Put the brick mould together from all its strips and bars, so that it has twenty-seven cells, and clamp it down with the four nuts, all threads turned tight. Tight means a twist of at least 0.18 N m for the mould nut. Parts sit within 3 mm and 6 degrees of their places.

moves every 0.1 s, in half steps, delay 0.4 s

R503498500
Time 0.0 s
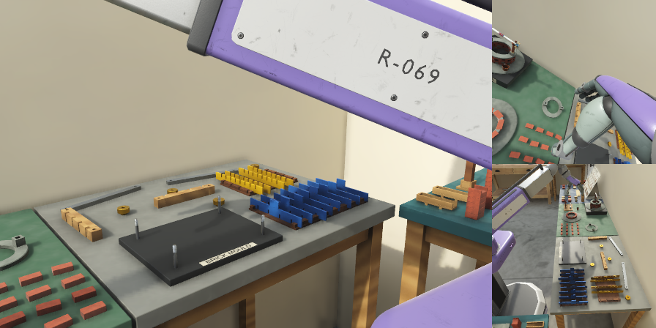C516 R406511377500600500449500586093t515490622i521603619m504605623r487605619l472601598e446469352

hold
Ri501500500r500493502l500498501
Ri502500500m501500500r500464501l501481507
Rm502500500r501442485l504457503
Rm502500500r503439464l509440482
Ri501500500r504461462l509452467
Rr503484472l507474470
Rl503492484
Rl502498495
Rr500499498l501500498
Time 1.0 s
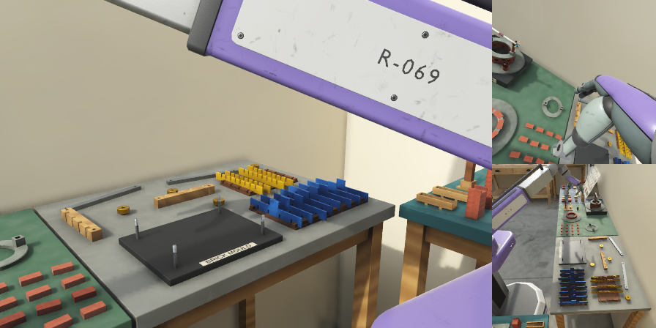C516 R406511377500600500449500586093t515490622i523603619m506605623r488548607l475558602e446469352

R502500501r500500498e498500499
hold
Re498498499
Re500498500
Re500496500
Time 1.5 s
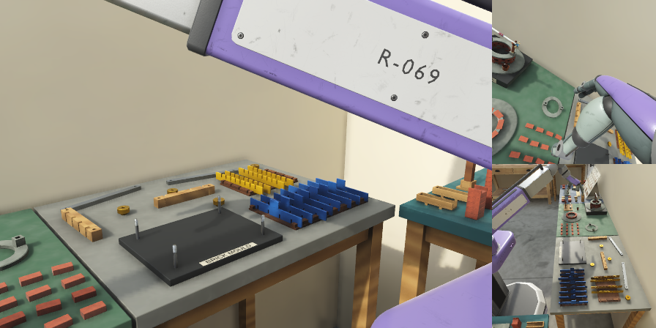C516 R406511377500600500449500586093t515490622i524603619m506605623r491531579l482532571e446469352

Re500496500
Re500494500
Re500496500
Re500496500
Re500496500
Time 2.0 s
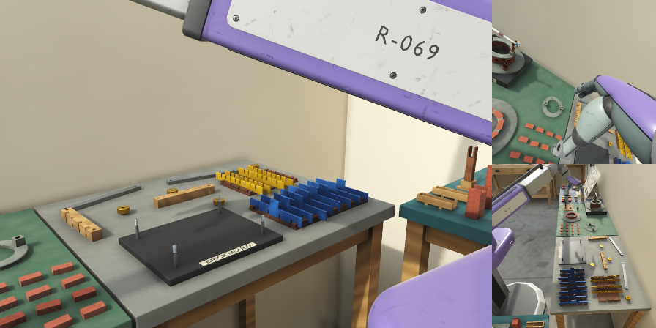C516 R405511377500600500449500586093t515490622i524603619m506605623r491532578l482532571e447469352

Re501494498
Re501494498
Re500496500
R503496500e501494498
Re498498499
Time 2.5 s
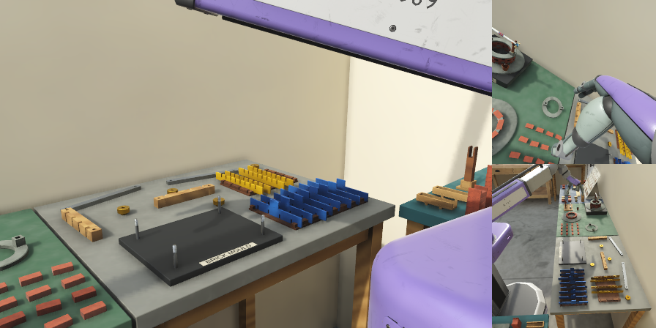C516 R405511377500600500449500586093t515490622i524603619m506605623r491532578l482532571e447467352

hold
R502496501
hold
hold
hold
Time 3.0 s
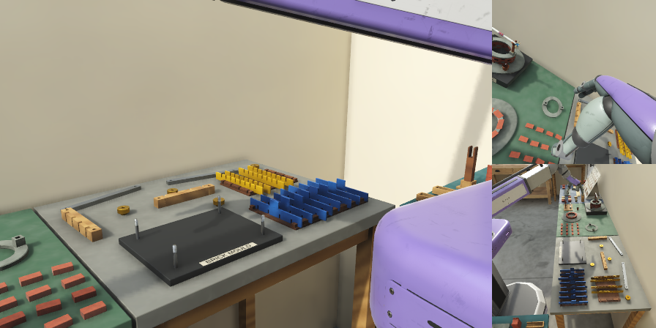C516 R406511377500600500449500586093t515490622i524603619m506605623r491532578l482532571e447466352

R511504516t500502500i500499501m500498500
R520514533t500506500i500496502m500494500
R533526555500498500500t500509500i500492502m500491500
R543536570500496500500t500510500i500490503m500490500
R550544583t500511500i500491502m500489500
R551546589500498500500t500511500i500493502m500489500
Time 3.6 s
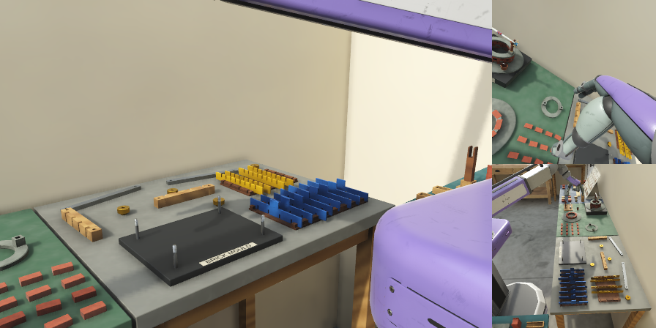C516 R406511378500600500449500586093t515490622i524603619m506605623r491532578l482532571e448467353

R554546591500496500500t500511500i500492501m500489500
R554546591t500509500i500491501m500489500
R553546590502496501500t500506500i500490500m500489500
R553546590t500505500i500490500m500489500
R552544587502498501500t500505500i500492500m500495500
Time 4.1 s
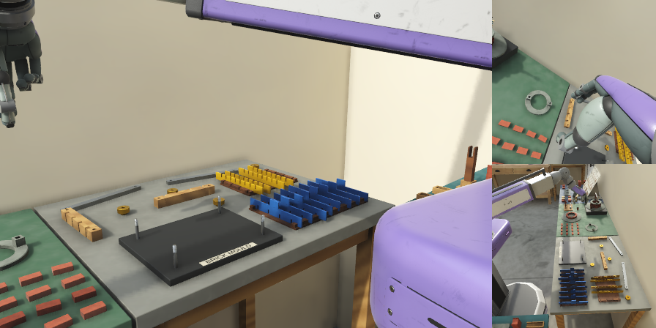C516 R418522399500600499447501585067t515507622i524590623m506588623r491532578l482532571e458475368

R553546590500498500500t500506500i500492500m500495500
R553546590500496500500t500507500i500494500m500496500
R553546590t500507500i500495500
R552544587502498501500t500502499i500495499m500496499l501500500
R554546588503496500500t501516495i499489498m500490497r500499496l501499497
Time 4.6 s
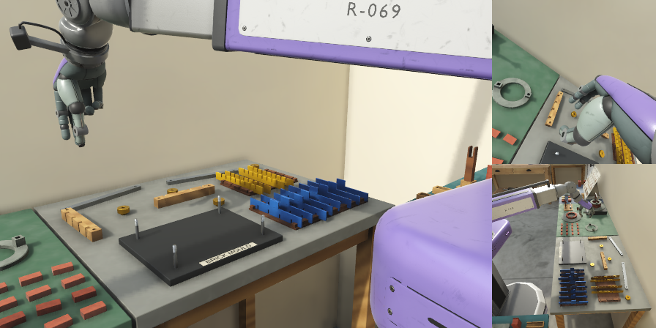C516 R430534419500600500444500583043t515516622i524576623m506573623r491532578l482532571e471486387

R554546591t500502500i500500499m501500500r500500499l501500500
R553546590500498500500t500507499i500498500m500498500r500499499l501500500
R551546589500498500500t499495502i500505501m500505501r500500501l500501502
R551544589500496500500i500503501m500503501
R554546588
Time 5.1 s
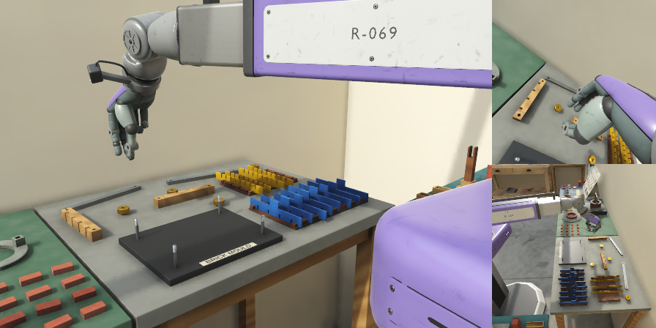C516 R444548445500600500441500581019t516530620i523564622m506564621r492531577l482532569e482496407

R552546587502498501500
R546552575503498500500
R537556561503498500500
R524550535
R510536513
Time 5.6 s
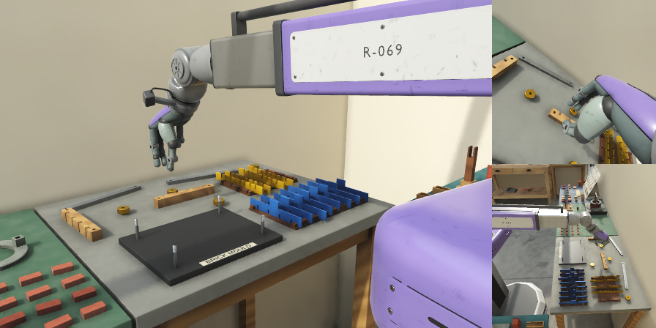C516 R457560468500600499439501579027t515527622i524569623m506569623r492531578l482532571e493507428

R503518502500500500500
R503506500
hold
hold
R501498498
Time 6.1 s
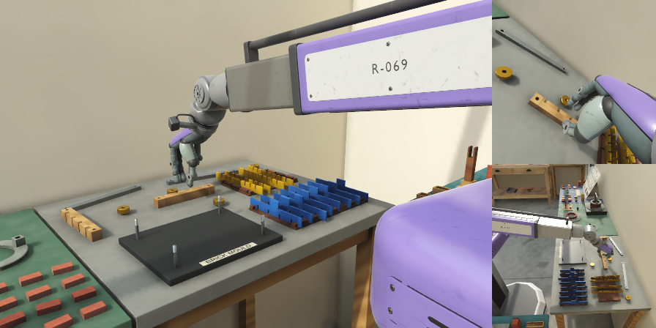C516 R464573479500600500438500579027t515527622i524569623m506569623r492531578l482533571e499518440

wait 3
R503496500
R504496498
R504496498
hold
hold
R503514500t500504500i500495500m500496500
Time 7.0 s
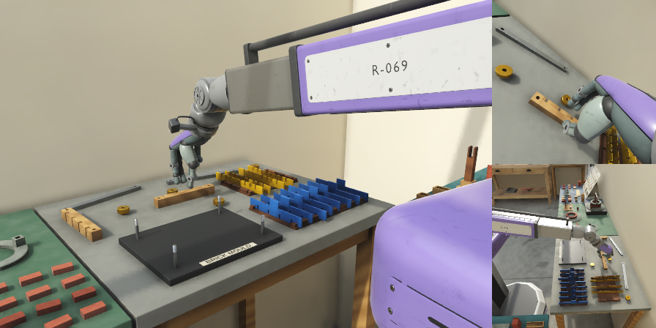C516 R464573479500600500438500579027t515527622i524569623m506569623r492531578l482532571e499519440

R503528500500498500500t500505500i500494500m500494500
R503532500t500505500i500493499
R501524498t500504500m500495500
R502514497t500503499m500498499l501500500
Rt501508497i499496499m500496498r500499497l501499498
R503498500t501511496i499495499r500499496l501499496
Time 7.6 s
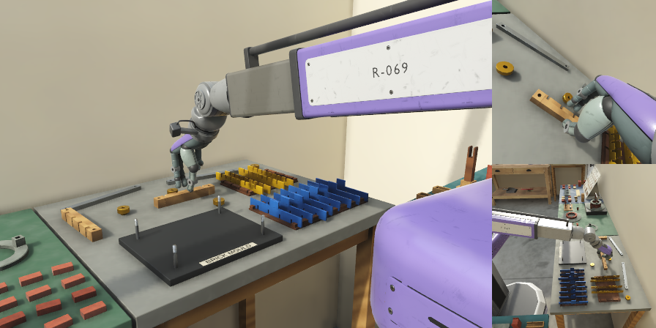C516 R464576479500600500438500578021t515529622i524565623m506566623r492531578l482532571e499521440

Rt501511496i499494499m500495498r500499496l502499496
Rt501512496i499493499m499494498r500499496l502499496
R503496500i499492498r500499496l502500496
R503482500r500499496l501499496
R501464498t502512496r500499496l501499496
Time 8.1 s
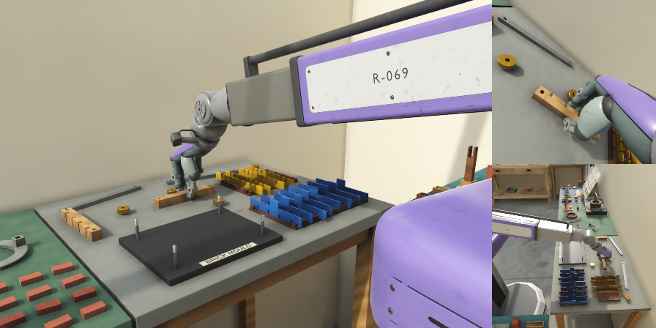C516 R464580479500600500437500578016t515532621i523563623m507563623r492531576l482532569e499524440

R501444498r500499496l501499496
R501432498r500499496
R503440500r500499496
R503458500r500499496l500501499
R503478500
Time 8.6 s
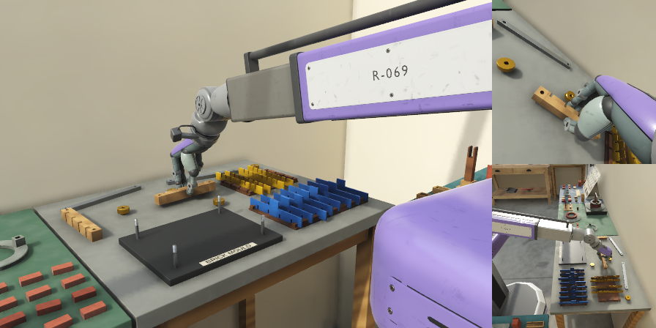C516 R464576479500600500437500578015t515532621i524562623m506563623r492529571l484530562e499522440

hold
Rr500501498l500501499
hold
hold
R502496491502506501500r499501498
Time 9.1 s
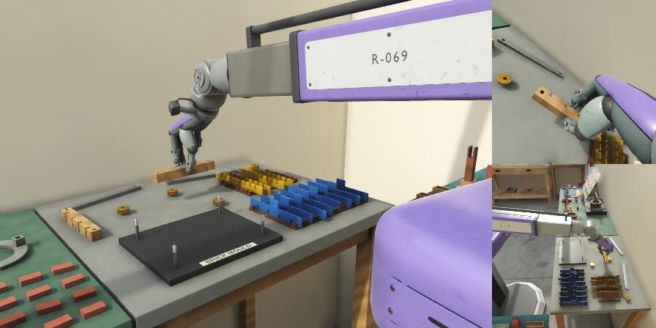C516 R464564479500600500437500578015t515532621i524562623m506563623r492528566l484530558e499511439

R501496478502514501500
R501496463502522501500
R501498453500528500500
R499498444500534500500
R501498443500538500500
R501498443500538500500
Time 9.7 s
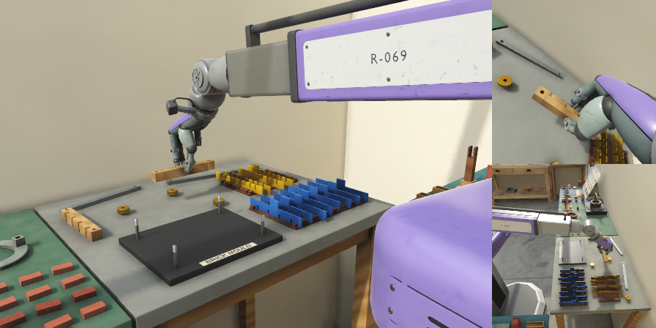C516 R464564477500600501441499581015t515532621i524562623m506563623r492529564l483531556e499511437

R499498442500538500500
R499498442500538500500
R500498440502538501500
R499498442500538503500
R499500442499538502500
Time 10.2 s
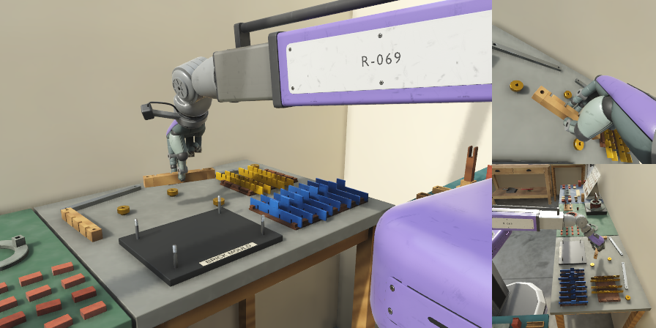C516 R463564464500600501468499595015t515532621i524562623m506563623r492529564l483531556e494511420

R501500443500538500500
R501498443500538500500
R501498443500538500500
R499498442500538500500
R499498442500536500500
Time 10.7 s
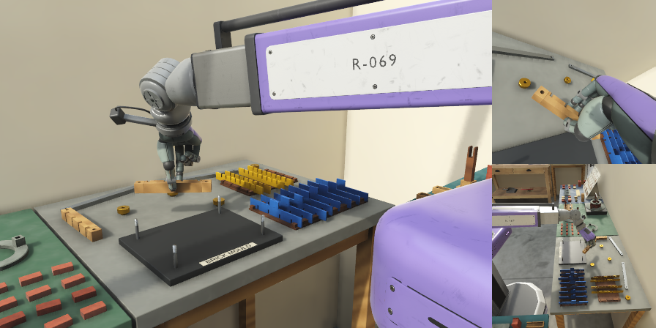C516 R463564448499600502502498600015t515532621i524562623m506563623r492529564l483531556e486512404

R499500442500536500500
R499500442498538499500
R499500442497538500500
R499500442497538500500
R499500442500538500500
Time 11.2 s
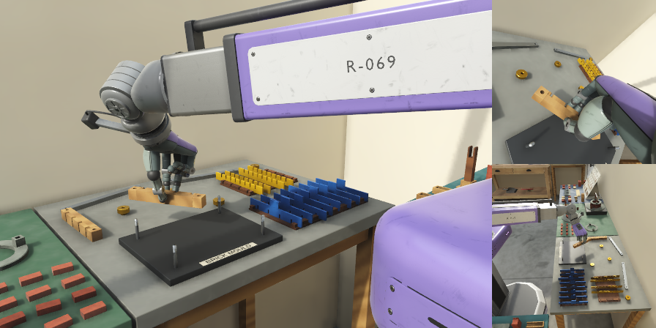C516 R462564435499600504532497595015t515532621i524562623m506563623r492529564l483531556e478512391

R500500447498536499500
R501500453497532500500
R499504464497522500500
R500510477497514500500
R500508490
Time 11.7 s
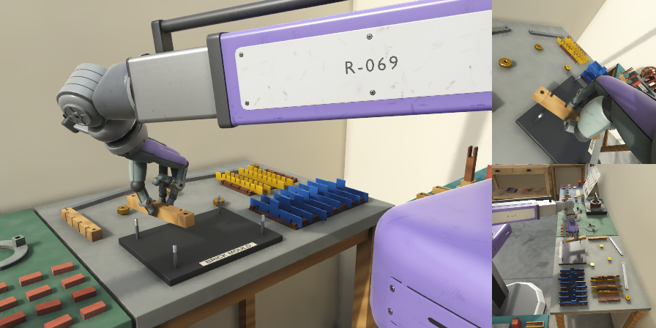C516 R461564418500600505564496576015t515532621i524562623m506563623r492529564l483531556e469512382

R501504496
hold
R503498500500500500500
hold
hold
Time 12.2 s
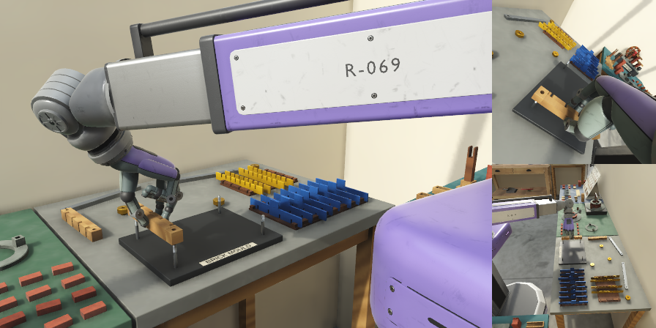C516 R461566410501600504577497564015t515532621i524562623m506563623r492529564l483531556e465513378

R502500501498502499500
R502500501500502497500
R502504501
R503508500
R503510500
R501510498
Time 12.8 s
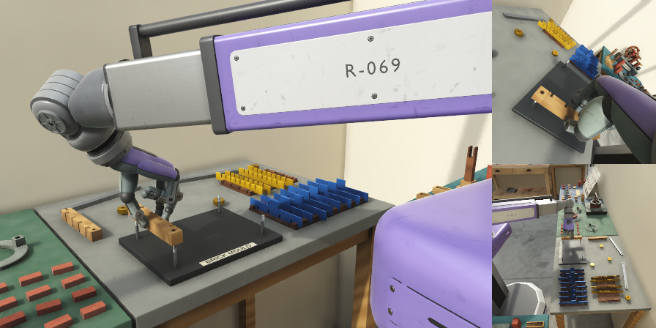C516 R461566410502600503578497563015t515532621i524562623m506563623r492529564l483531556e465513378

hold
R502500501
hold
hold
hold
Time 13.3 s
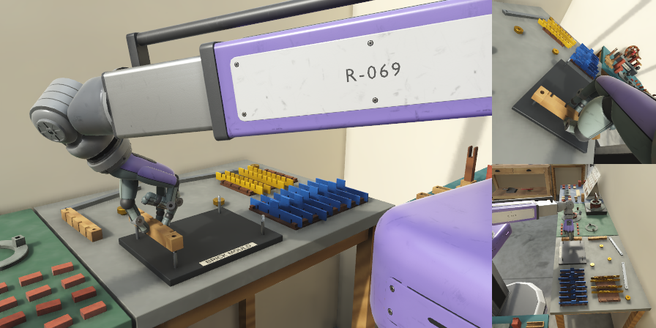C516 R461569410502600504578496563015t515532621i524562623m506563623r492529564l483531556e464516378

R503510500
R503522500
R502530501498502499500
R502530501
R502524501498500499500t501512496
R503516500
hold
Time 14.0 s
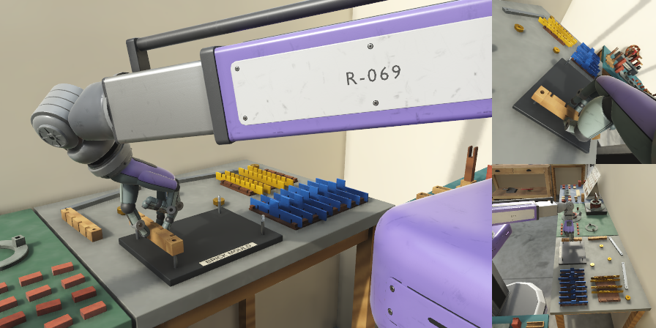C516 R461570410502600504578496563015t515532621i524562623m506562623r492529564l483531556e464518379

R502502501
hold
hold
R503498500
hold
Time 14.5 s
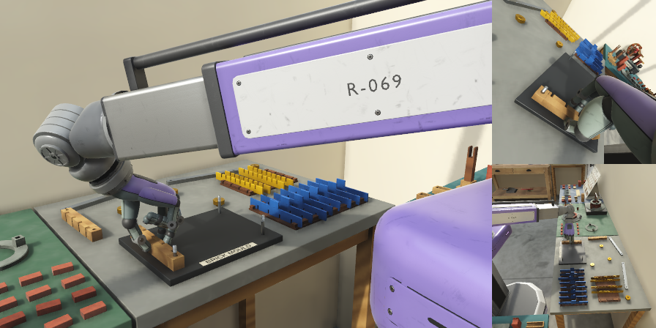C516 R461577410503600503578496563015t515532621i524562623m506562623r492529564l483531556e463523379

Rt501509497i499495499m500496498r500500499
Rt500503499i500498499m500499499
R502496501t500499500i500501500m500501500r499500500
Rr499500500
Ri500501500m500501500r500500499
R503498500t500499500i500501500m500501500r501500500
Rt500497500i500503500m500503500
Rt500494500i500506500m500507500r500500503l500500502
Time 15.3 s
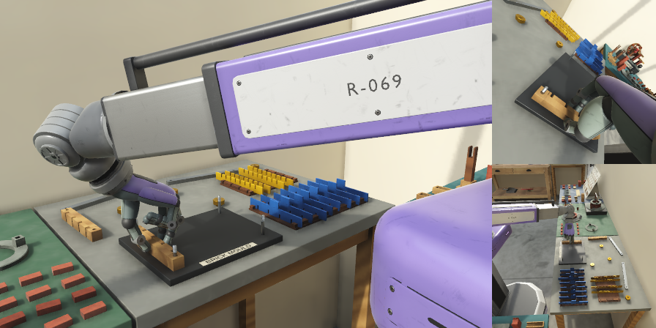C516 R461577410503600502578496563018t514530622i524563623m506563623r492529565l483531556e463523379

Rr499501507l500500508
Rt501497500i500504500r499501505l500499508
R503496500l500500506
R503480500r500501503l500500505
R498460503i500501500r500501503l500500505
R478446516r500501503
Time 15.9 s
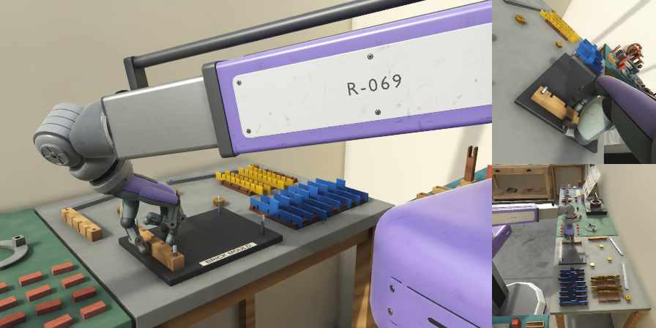C516 R461576410503600503578496563027t514526622i524568623m506569623r492529566l483531557e463522379

R456444532499498502500r500501503l500501502
R433462549l500501502
R417484563499496502500r500500502l500501502
R408496569499496502500l500501502
R408498569499496504500l500501502
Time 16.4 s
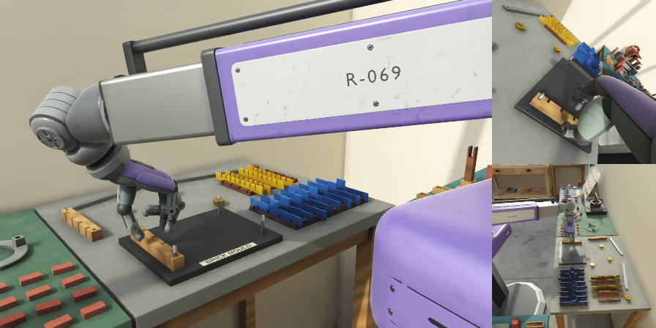C516 R459570411503600503578496563032t515524622i524571623m506571623r492531575l482530567e462517380

R408500569499496504500
R411502565499494504500
R417512560
R430522550500496503500
R456530532
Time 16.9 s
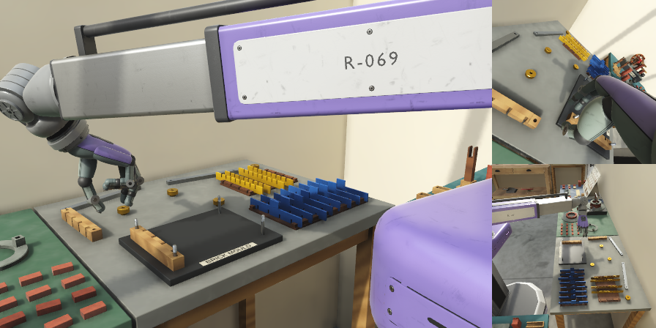C516 R438565427502600501576498565032t515524622i524571623m506571623r492531578l482532570e441512395

R482532514
R500520503
R503508500
hold
hold
